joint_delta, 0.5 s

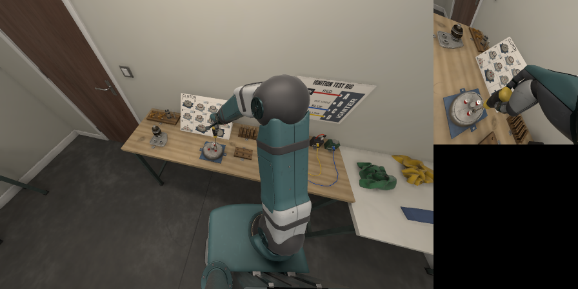R joints -19 27 113 1 -2, 588 194 296, 3 -1 -100, 94 34 3, 13, tips 15 26 124, 15 67 125, 5 40 64. Torso joints 833. Base. Head 1 54. Camera 13 174 925, 59 1 -81, 2 -100 0

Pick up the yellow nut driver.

R498508498494498487t501516496i503485496m500501500 B500500500 E499500
